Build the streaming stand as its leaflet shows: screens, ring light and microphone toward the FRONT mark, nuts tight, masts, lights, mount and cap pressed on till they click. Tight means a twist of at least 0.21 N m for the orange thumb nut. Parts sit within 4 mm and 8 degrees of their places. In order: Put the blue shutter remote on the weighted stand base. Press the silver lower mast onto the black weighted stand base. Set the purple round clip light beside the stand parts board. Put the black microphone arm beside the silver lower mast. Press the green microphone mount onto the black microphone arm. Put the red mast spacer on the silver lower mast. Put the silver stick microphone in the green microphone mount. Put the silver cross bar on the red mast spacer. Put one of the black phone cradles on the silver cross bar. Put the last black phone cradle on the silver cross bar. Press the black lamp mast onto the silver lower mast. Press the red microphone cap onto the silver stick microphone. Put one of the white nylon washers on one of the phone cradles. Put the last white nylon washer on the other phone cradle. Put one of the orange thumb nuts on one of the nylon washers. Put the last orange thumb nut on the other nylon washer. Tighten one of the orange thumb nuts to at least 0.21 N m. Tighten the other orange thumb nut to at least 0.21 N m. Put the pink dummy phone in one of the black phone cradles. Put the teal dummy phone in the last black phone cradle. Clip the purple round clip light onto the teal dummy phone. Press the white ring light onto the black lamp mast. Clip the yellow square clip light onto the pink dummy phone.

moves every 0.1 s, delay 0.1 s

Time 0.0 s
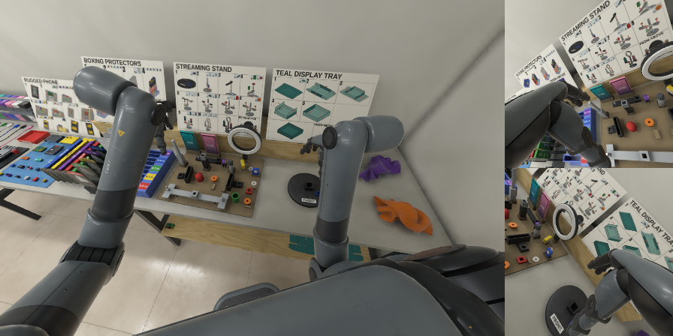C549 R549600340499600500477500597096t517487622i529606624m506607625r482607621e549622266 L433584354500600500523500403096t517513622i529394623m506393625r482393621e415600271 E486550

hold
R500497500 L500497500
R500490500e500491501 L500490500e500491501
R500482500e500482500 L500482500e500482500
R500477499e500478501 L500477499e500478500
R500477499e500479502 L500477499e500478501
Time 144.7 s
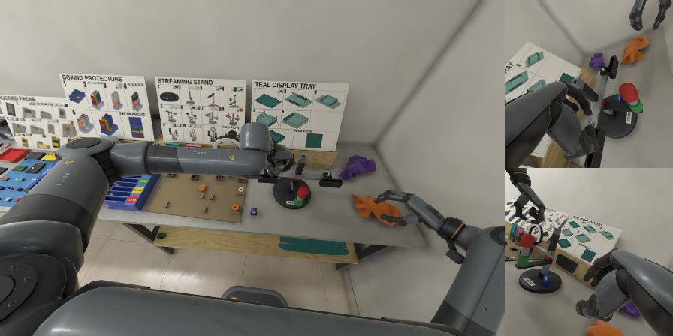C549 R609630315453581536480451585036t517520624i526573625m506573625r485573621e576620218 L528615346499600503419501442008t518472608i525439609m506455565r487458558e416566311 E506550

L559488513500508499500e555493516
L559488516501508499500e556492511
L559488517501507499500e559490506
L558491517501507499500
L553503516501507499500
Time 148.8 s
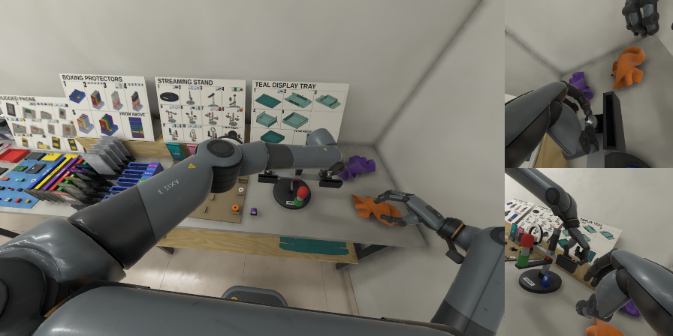C549 R609630315453581536480451585036t517520624i526573625m506573625r485573621e576620218 L580637358497600500407497462008t517472608i525439609m506455565r487458558e482566308 E506550

L500497500t500505500i501493500m500501502r500501502
L500492500t500506501i501492500m500501505r500501505
L499485500t500504500m500500506r500501505e496488506
L497476501m500500506r500501505e491482509
L493468505500501500500m500500505r500501504
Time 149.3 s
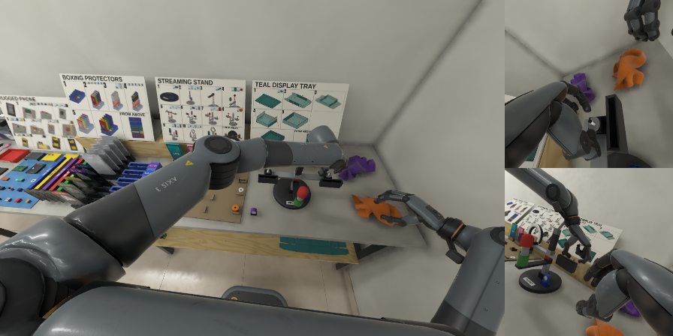C549 R609630315453581536480451585036t517520624i526573625m506573625r485573621e576620218 L580633358497600500407497462019t517479608i526430609m506456570r487459563e481563309 E506550

L482470516500504500500
L468477528500506500500
L459491536500508500500
L455504540500509500500
L454510541499509500500
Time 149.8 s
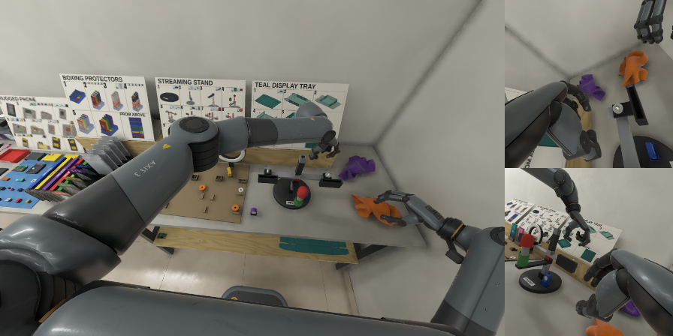C549 R609630315453581536480451585036t517520624i526573625m506573625r485573621e576620218 L567620370497600502405498470020t517479608i526429609m506456575r487460566e471557315 E506550

L453511539500509500500
L450512529500509500500
L446512518500510500500e476505505
L446510504501509500500e450504510
L448509490500507500500
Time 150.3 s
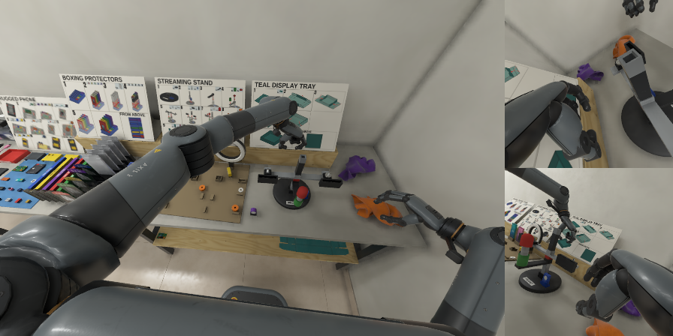C549 R609630315453581536480451585036t517520624i526573625m506573625r485573621e576620218 L540626388498600502401498488020t517479608i526429609m506456575r487460566e464562316 E506550

L448508480499507500500
L448508474500508500500
L448508470500508500500e437500489
L447509469499507500500e443499485
L449515471499507500500e452502482
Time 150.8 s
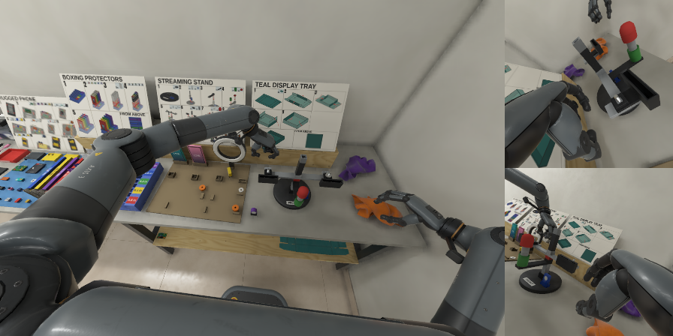C549 R609630315453581536480451585036t517520624i526573625m506573625r485573621e576620218 L511631378498600503400498502020t517479608i526429609m506456575r487460566e428564316 E506550

L452523473499507500500e461506480
L462534478499506500500e475512483
L476546485499504500500e491518489
L488549493e504522495
L496545498e511522498
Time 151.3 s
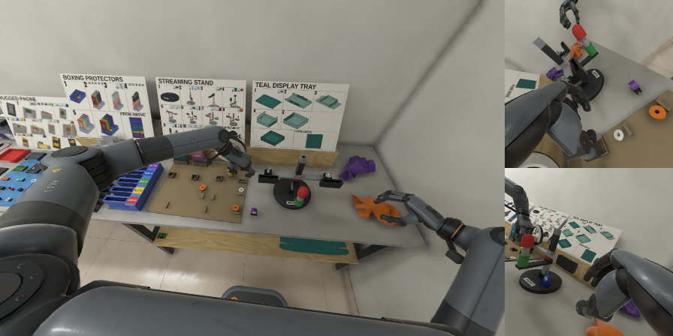C549 R609630315453581536480451585036t517520624i526573625m506573625r485573621e577620219 L488647365499600503401499513020t517479608i526429609m506456575r487460566e411570307 E506550

L500538499e513519499
L500531499e512516499
L499522499e509511500
L500515500
L501509500
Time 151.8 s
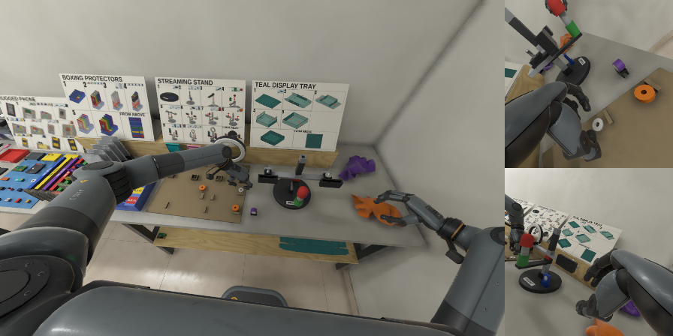C549 R609630315453581536480451585036t517520624i526573625m506573625r485573621e576620218 L487667364499600502401499514020t517479608i526429609m506456575r487460566e416579306 E506550

hold
hold
hold
hold
L500504501
L501509501500500499500
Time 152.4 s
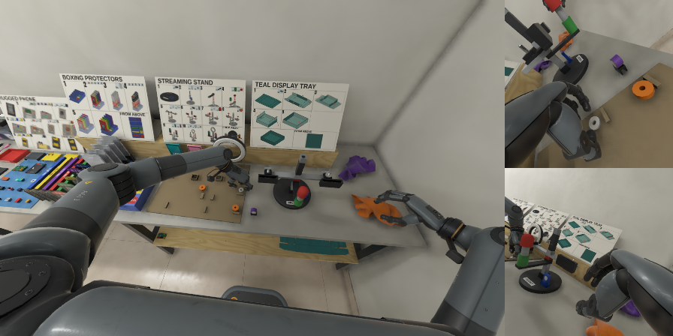C549 R609630315453581536480451585036t517520624i526573625m506573625r485573621e576620218 L487669365499600503401498514020t517479608i526429609m506456575r487460566e418580306 E506550

L501509500
L500506500
L500503500
hold
hold
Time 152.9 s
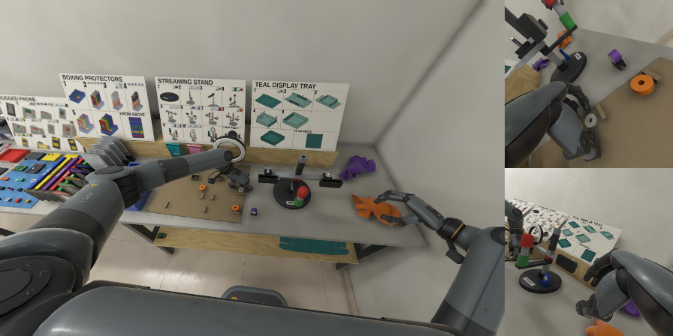C549 R609630315453581536480451585036t517520624i526573625m506573625r485573621e576620218 L487673365500600502401499514020t517479608i526429609m506456575r487460566e420583306 E506550

hold
hold
hold
L500501500
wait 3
Lt500495500i500505500
hold
Li500505500
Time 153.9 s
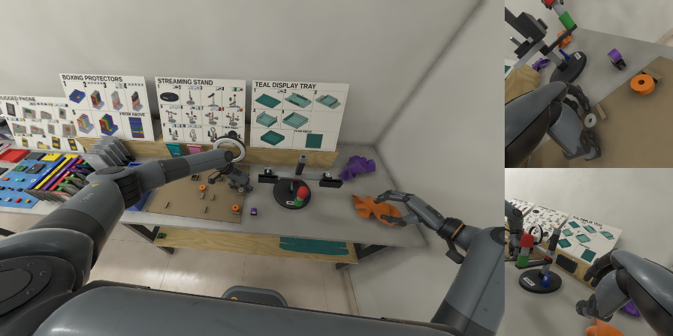C549 R609630315453581536480451585036t517520624i526573625m506573625r485573621e576620218 L487673365500600502401499514016t517477608i526432609m506456575r487460566e420583306 E506550

Lt500498500i500505500
Lt500498500i500505500
Lt500498500i500505500
Lt500497500i500505500
Lt500496500i500505500
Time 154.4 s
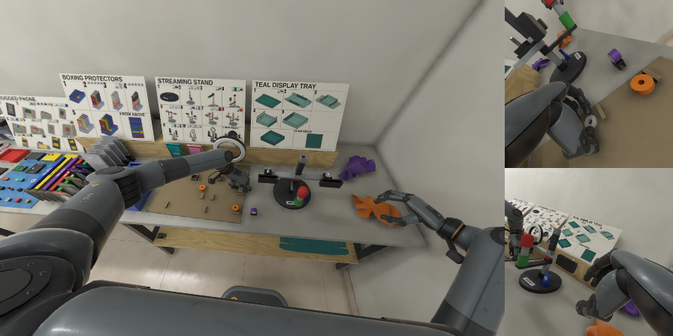C549 R609630315453581536480451585036t517520624i526573625m506573625r485573621e576620218 L487673365500600502401499514009t517473608i525439609m506456575r487460566e420583306 E506550

Lt500499499i500502499
L499502500t501497498i500503497m500500497r500500497
hold
L500501500t501496499i500505498m500500497r500500497
Lt500496499m500500497r500500497
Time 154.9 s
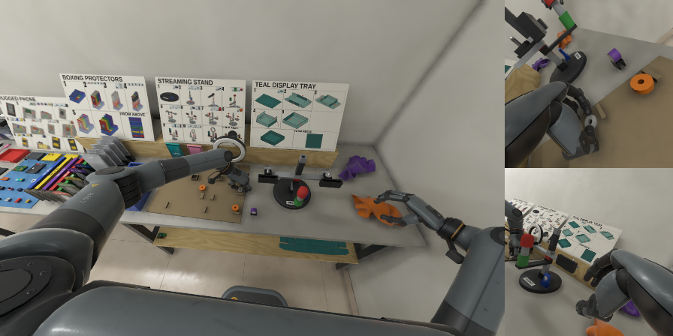C549 R609630315453581536480451585036t517520624i526573625m506573625r485573621e576620218 L487673365500600502401499514008t518472607i525439609m506456572r487460564e420583306 E506550

hold
Lm500500497r500500497
L500501500
Lm500500497r500499498
L500498500
L500495500
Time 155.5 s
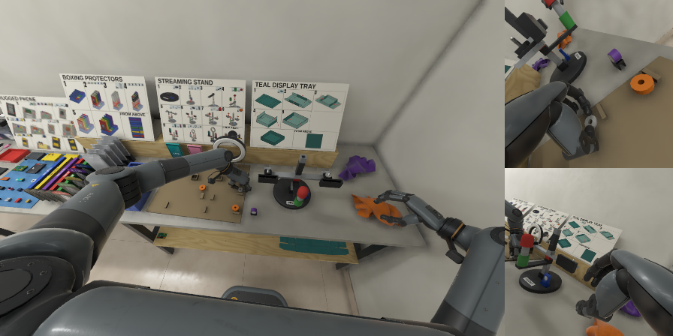C549 R609630315453581536480451585036t517520624i526573625m506573625r485573621e576620218 L487673365500600502401499514008t517472608i525439609m506456568r487460560e420583306 E506550

L500492500m500499498r500499499
L500491500
L500488500
L500483500
L500476500
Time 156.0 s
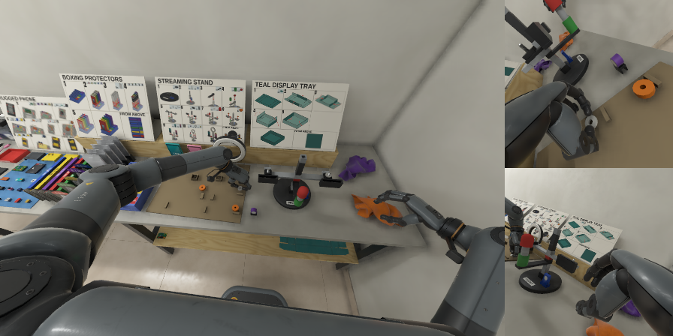C549 R609630315453581536480451585036t517520624i526573625m506573625r485573621e576620218 L487669365500600503401499514008t517472608i525439610m506455565r487458558e417581306 E506550

L500467500
L500456501e485476502
L500446501e485471503
L505443500499499500500e487471502
L514443500499497500500
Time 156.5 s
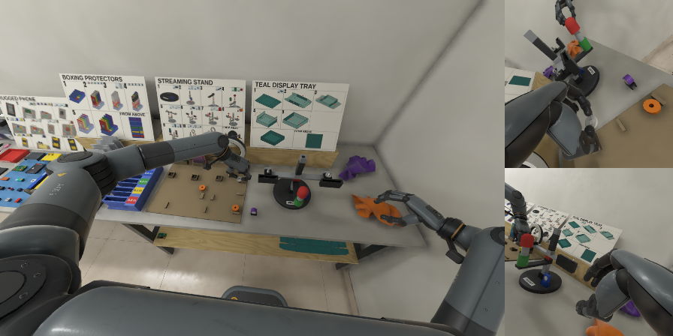C549 R609630315453581536480451585036t517520624i526573625m506573625r485573621e576620218 L487648365500600503401499513008t517472608i525439610m506455565r487458558e410570306 E506550

L527452500500494500500
L541467500500490500500
L547481499500488500500
L545491499501489500500e519495511
L537500499501491499500e519498510
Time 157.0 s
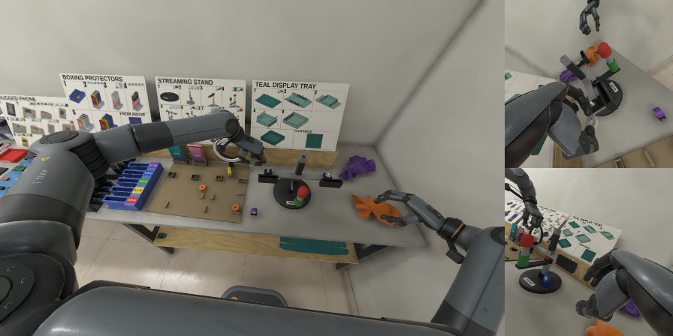C549 R609630315453581536480451585036t517520624i526573625m506573625r485573621e576620218 L504625365499600503400499499008t517472608i525440609m506455565r487458558e412560310 E506550

L528506499501493499500
L517510499500495500500
L507511500
L501509500
L499504500501500499500
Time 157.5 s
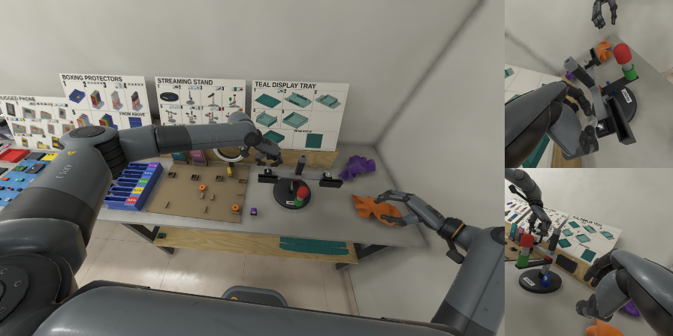C549 R609630315453581536480451585036t517520624i526573625m506573625r485573621e576620218 L517628364499600503401499487008t517472608i525440609m506455565r487458558e420561314 E506550

hold
hold
hold
L502503499501500501500
L504506499501500502500
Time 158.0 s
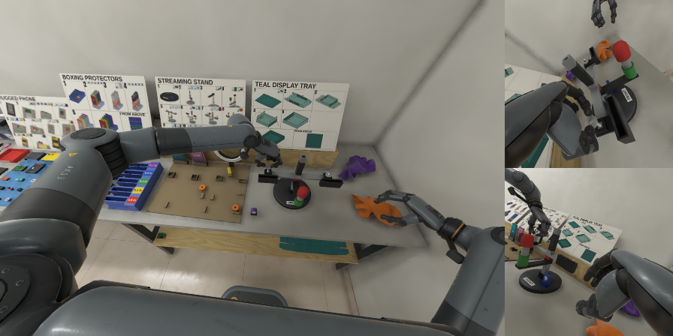C549 R609630315453581536480451585036t517520624i526573625m506573625r485573621e576620218 L517629364500600504401500487008t517472608i525440609m506455565r487458558e420562314 E506550

L503506499501500501500
L501505499
L499505500
L499505500
L500508500
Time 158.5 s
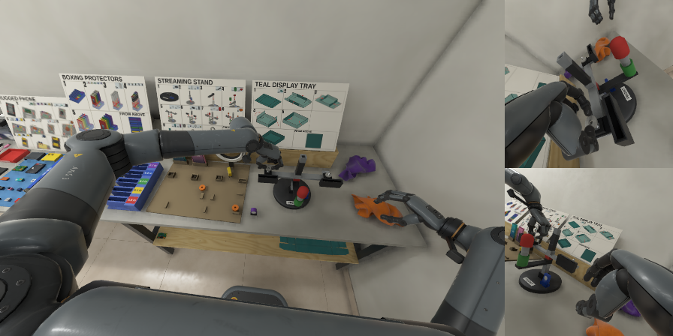C549 R609630315453581536480451585036t517520624i526573625m506573625r485573621e576620218 L518632364498600505401499487008t517472608i525440609m506455565r487458558e421563314 E506550

L500510500
L500509500
L500506500
hold
hold
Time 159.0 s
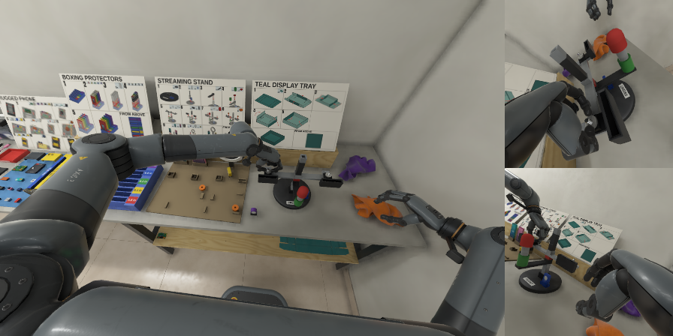C549 R609630315453581536480451585036t517520624i526573625m506573625r485573621e576620218 L518636364498600505401499487008t517472608i525440609m506455565r487458558e422565313 E506550

L500500500
hold
Lt501497499i500504498
Lt500499499i500501499
L500499500t500501500i500499500
Lt500502500i500498500
L500498500t500503500i500498500
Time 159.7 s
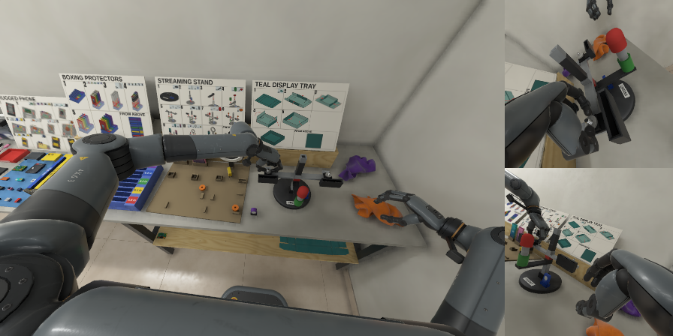C549 R609630315453581536480451585036t517520624i526573625m506573625r485573621e576620218 L518636364498600505401499487008t517472608i525439609m506455565r487458558e422565314 E506550

Lt500506500i501493500m500501503r500501503
L500498500t500507500i501491500m500500506r500501505
L500495499t500504500m500500506r500501506
L501491499t500501500m500500506r500500505
L501490500m500501504r500500503
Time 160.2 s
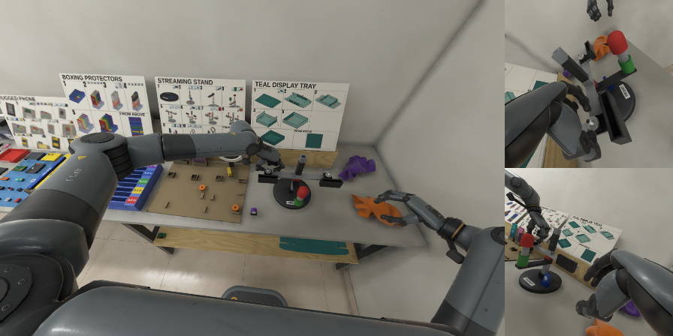C549 R609630315453581536480451585036t517520624i526573625m506573625r485573621e576620218 L518634364498600505401499487020t517479608i526430609m506456571r487460564e422565313 E506550

L500492500m500501503r500500502
L500496500
Lm500500501
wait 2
Lt500500501i500499502m500500501
Lt500505507i501492509m500499511
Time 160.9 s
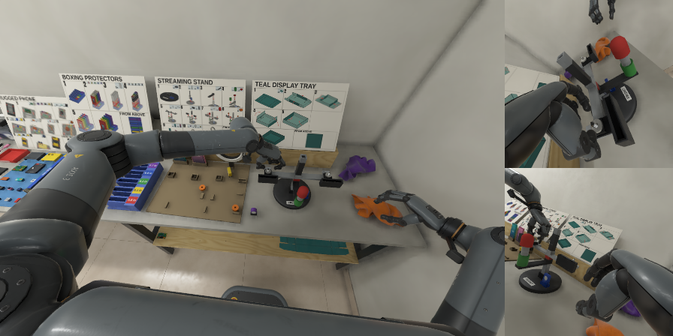C549 R609630315453581536480451585036t517520624i526573625m506573625r485573621e576620218 L518632364498600505401499487020t517479608i526429609m506456575r487460566e421564314 E506550

Lt500517514i502479515m500485534
Lt500528513i502472512m500463546
Lt500527507i502478505m500442536
Lm500456516
Li501494498m500473501
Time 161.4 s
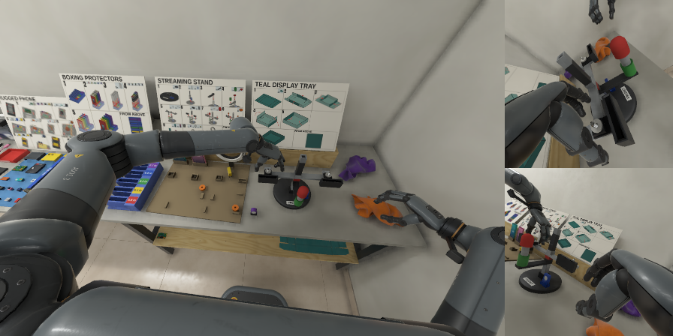C549 R609630315453581536480451585036t517520624i526573625m506573625r485573621e576620218 L518632364498600505401499487087t517508623i529398625m506412625r487460566e421564314 E506550

Lt500503499m500488499
hold
hold
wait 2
L500499500t500498501i500499500m500501500
L500494500t500487502i500505501m500506500
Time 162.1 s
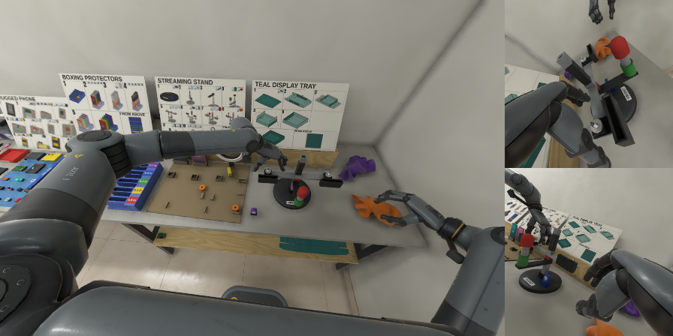C549 R609630315453581536480451585036t517520624i526573625m506573625r485573621e576620218 L518632364498600505401499487096t516513622i529396624m506393625r487460566e421564314 E506550

L500487500t500482502i499511501m500512500
L498478499i499513500m500512500e497486502
L495472496t500490500i499510499m500512500
L482475487499500500500t500490499i499509499m500512500
L468484478t500493500i499510500m500512500
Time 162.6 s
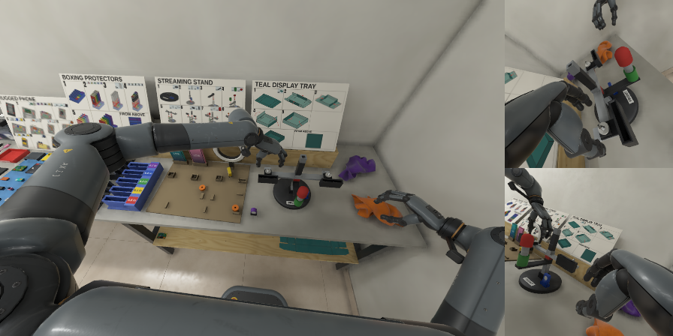C549 R609630315453581536480451585036t517520624i526573625m506573625r485573621e576620218 L517623363498600506401499487069t517495624i527410625m506407625r487460566e419558314 E506550

L459498472498500500500t500495500i499506500m500505500
L456510469i500504500m500505500
L456518468498500500500t500497500i500501500m500501500
L457523469t500500499i500501500m500502500e468495471
L463531473498501500500t500499500i500502500m500501500e475497475
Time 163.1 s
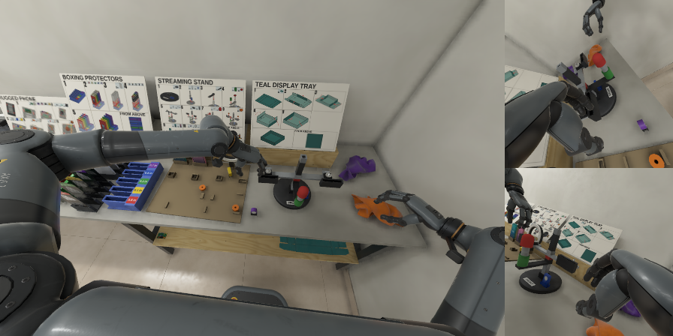C549 R609630315453581536480451585036t517520624i526573625m506573625r485573621e577620218 L496623348498600503401499487052t517487624i527419625m506418625r487460566e398555301 E506550

L470540478t500501500i500501500
L480546485498500500500m500501500
L489547493
L496543497
L500537499
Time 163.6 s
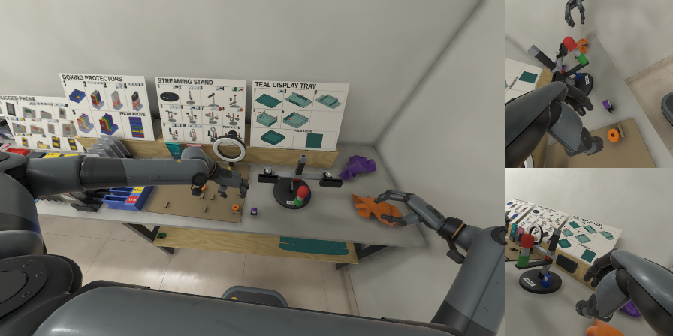C549 R609629315453581536480451585036t517520624i526573625m506573625r485573621e577620218 L482645339499600501401499488050t517487624i527420625m506420625r487460566e391559293 E506550

L500530499
L500524500
L500517500
L500511500
L500506500
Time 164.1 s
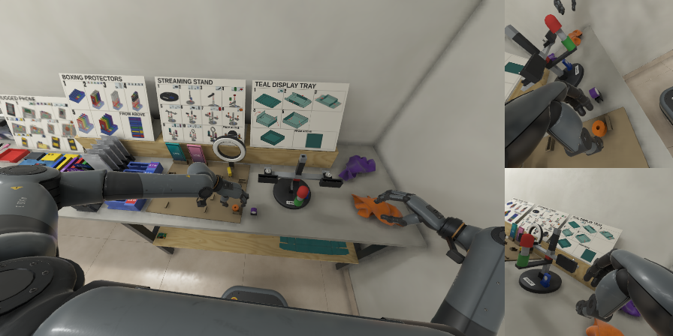C549 R609630315453581536480451585036t517520624i526573625m506573625r485573621e577620218 L482661338498600501401499488050t517487624i527420625m506420625r487460566e394568294 E506550

hold
hold
hold
hold
L500507500t500497500i500503500m500503500
L500515499t500492500i499508500m500508500
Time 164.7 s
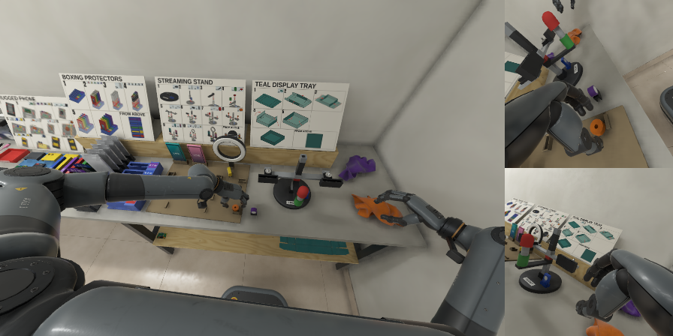C549 R609630315453581536480451585036t517520624i526573625m506573625r485573621e577620218 L482663338499600501401499488050t517487624i527420625m506420625r487460566e394569294 E506550

L500515499t500488500i499512500m500512500
L500511500500499500500t500489500i499512500m500512500
L500506500t500490500i500505500m500507500e503501502
L499502500t500497500i500505500m500505500
Lt500501500i500501500m500501500
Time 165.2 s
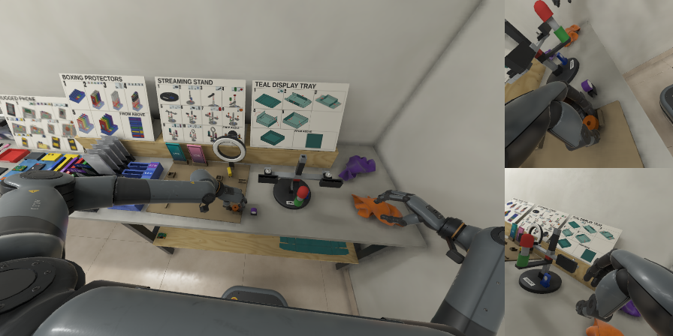C549 R609630315453581536480451585036t517520624i526573625m506573625r485573621e576620218 L482669338498600501401498487024t517473624i525433625m506433625r487460566e396573294 E506550

Lt501494498i500504499m500505498r500500499
Lt501485496i499507498m500508497r500500497
Lt502480494i499509497m500509496
Lt501488497i500506499m500506498r500500497
Lt501487496i499507498m500508497r500500497
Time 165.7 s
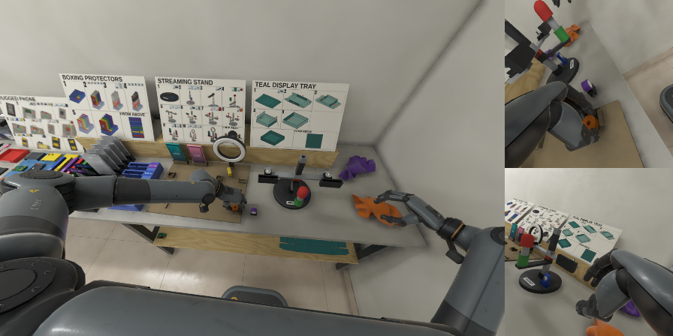C549 R609630315453581536480451585036t517520624i526573625m506573625r485573621e576620218 L481669338498600501401498487020t517472623i525436624m506434624r487460564e396572294 E506550

Lt501487497
Lr500500497
L500498500
L500492500r500500497
L500485500
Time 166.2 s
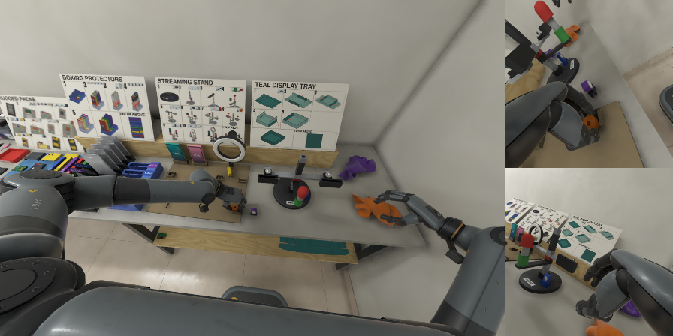C549 R609630315453581536480451585036t517520624i526573625m506573625r485573621e576620218 L481668338498600501401499487021t517473623i525436624m506435624r487459560e396572294 E506550

L500474500
L500463500r500499499
L500453501t501485496r500499499
L501445501t501483495i499508498m500509497r500499499
L505440499t501481494m500510496r500499499
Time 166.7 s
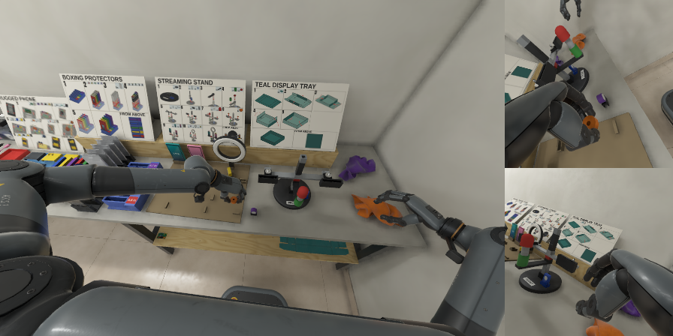C549 R609630315453581536480451585036t517520624i526573625m506573625r485573621e576620218 L482649338499600501401499487020t517473623i525436624m506435624r487459557e391563293 E506550

L513441498t502480494i499509497r500499499e496471500
L528449495t502481494m500511496
L543461493
L555474491500500500500t502484496i499507498m500509497
L560484491t501487497i500506499m500508498
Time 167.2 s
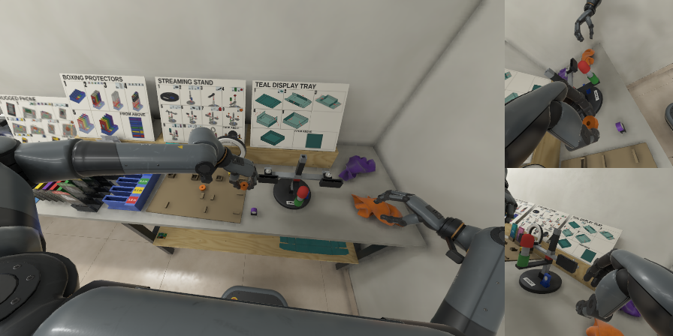C549 R609630315453581536480451585036t517520624i526573625m506573625r485573621e577620218 L496621336498600501401499487020t517472623i525437624m506435624r486458556e392552296 E506550

L562489493501500500500m500508497
L562489497t501485496i499507498m500509497e546510531
L561490504501500499500t502483495i499508497m500510496e550505528
L560490512t502481494
L559491519501500499500
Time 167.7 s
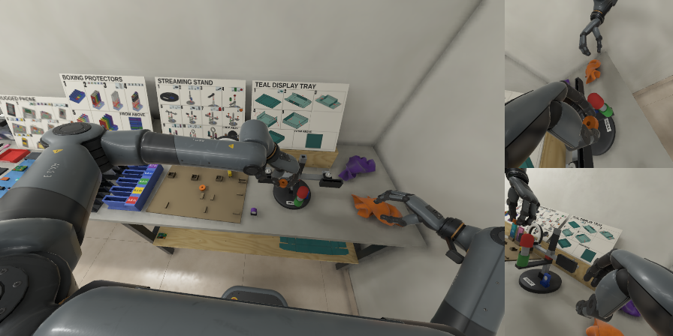C549 R609630315453581536480451585036t517520624i526573625m506573625r485573621e576620218 L531615334498600502401498487020t517473623i525437624m506435625r486458556e416558313 E506550

L558492525i499508498
L556492529t502481494
L555493530502500499500
L554495529
L551500527
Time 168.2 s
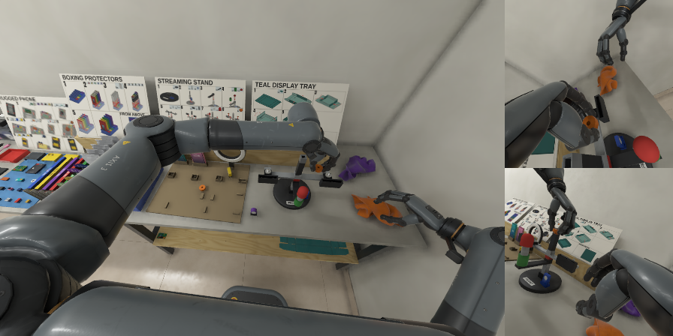C549 R609630315453581536480451585036t517520624i526573625m506573625r485573621e576620218 L562611348498600503401498487020t517472623i525436625m506435625r486458556e449558319 E506550

L542511522
L530523517
L515527511502500498500
L504527505e511510494
L499522503
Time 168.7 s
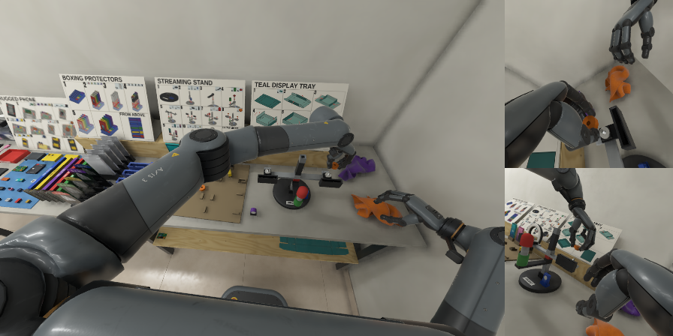C549 R609630315453581536480451585036t517520624i526573625m506573625r485573621e576620218 L579620356499600503401499487020t517472623i525436625m506435625r486458556e476562312 E506550

L498514502t501488497i500506498m500508497
L499507500
hold
hold
hold
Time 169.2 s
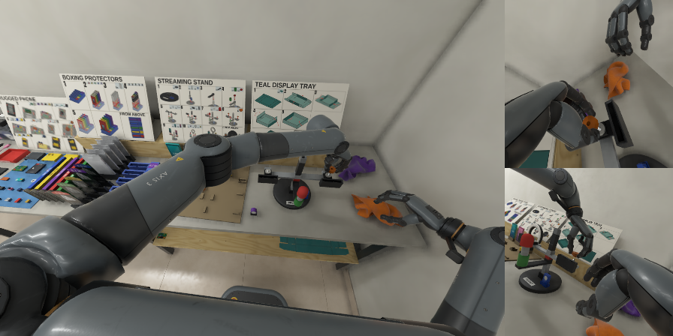C549 R609630315453581536480451585036t517520624i526573625m506573625r485573621e576620218 L579626356500600504401500487020t517473623i525437624m506435625r486458556e478564311 E506550

L500502500501500499500
L500504500
L500504500
L500504500
L500505500
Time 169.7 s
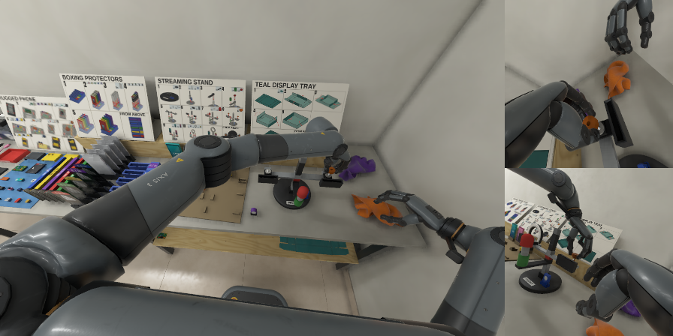C549 R609630315453581536480451585036t517520624i526573625m506573625r485573621e576620218 L580627357500600505401501487020t517473623i525437624m506435625r486458556e477565311 E506550

L500505500
L500504500
L500504500
L500504500
L500503500
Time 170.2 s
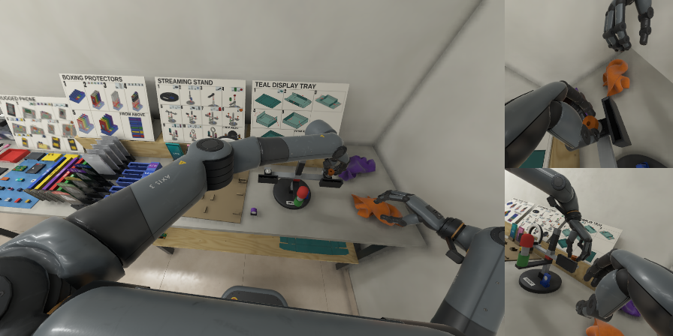C549 R609630315453581536480451585036t517520624i526573625m506573625r485573621e576620218 L580630357500600505401501487020t517473623i525437624m506435625r486458556e478566310 E506550

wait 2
Lt501490498i500504499m500506498
L499499500t500497499i500501499m500502499
Lt500501500i500499500m500499500
L500499500t500501500i500499500m500499500
L500498500t500502500i500498500m500498500
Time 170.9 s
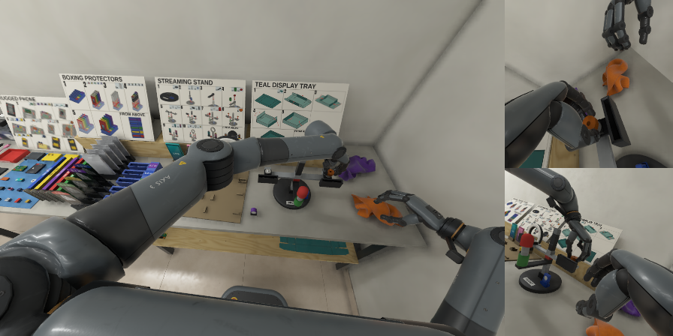C549 R609630315453581536480451585036t517520624i526573625m506573625r485573621e576620218 L580630356500600505401501487023t517474623i525435624m506434625r486458556e478567310 E506550

L500497500t500502500i500498500m500498500
L500492500t500506500i501494500m500494500r500501502
L500485500t500510500i501489500m500489500r500501505
L499474500t500510500i501488500m500489499r500501505
L499464500r500501506
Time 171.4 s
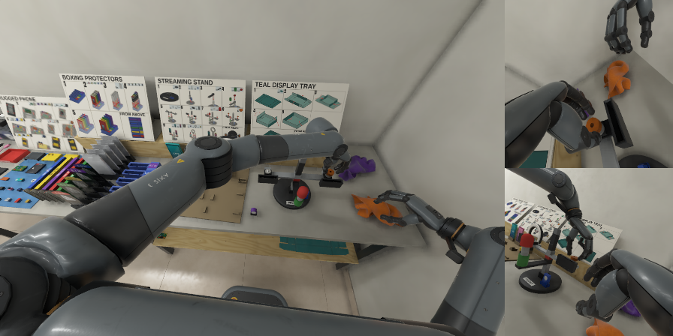C549 R609630315453581536480451585036t517520624i526573625m506573625r485573621e576620218 L580626357501600505401501487035t517480624i526429624m506427625r487458558e477565311 E506550

L499453501m500497500r500501505e493476508
L496447501r500501504e492473509
L482451505500497501500r500500503e477476511
L466463510500494501500e462481513
L452486514499492500500
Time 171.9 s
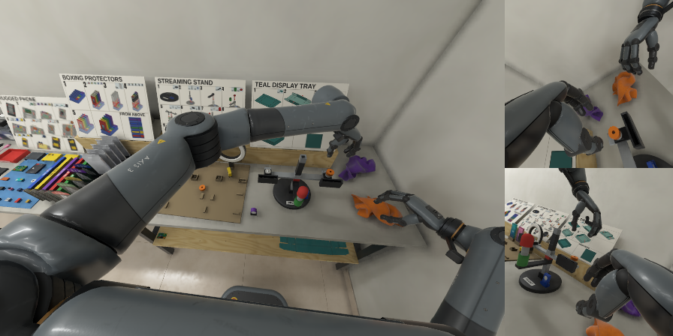C549 R609630315453581536480451585036t517520624i526573625m506573625r485573621e576620218 L576602358500600505401501485050t516487623i527421624m506420625r487460566e470553316 E506550

L444508516499491500500
L442521516498491500500
L443524515498491500500
L444523515499491501500e454508496
L444522515499491501500e456504493
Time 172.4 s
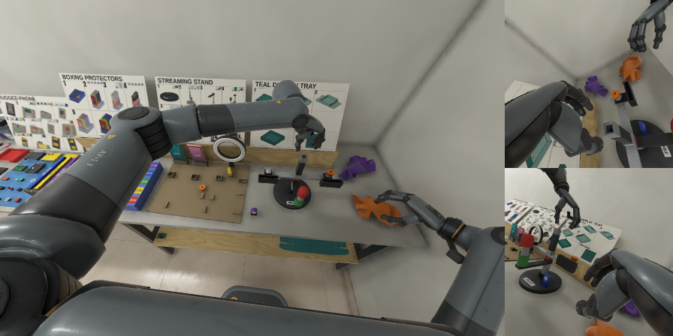C549 R609630315453581536480451585036t517520624i526573625m506573625r485573621e577620218 L547604366500600504405501469050t516487623i527421624m506420625r487459567e442555319 E506550

L443522514499491500500
L443523513499491500500
L443522511500491501500
L443522506500491501500
L442522500499491500500e460500479
